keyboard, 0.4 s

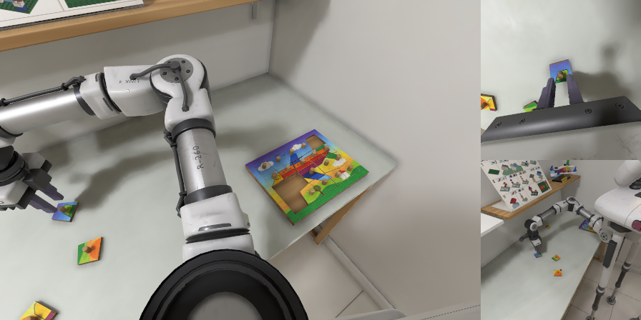R -448 454 239, 1 100 0, -8 0 100, 23. Base. Camera 506, 0 77 63, 100 0 0

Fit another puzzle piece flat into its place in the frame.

> a1 f6
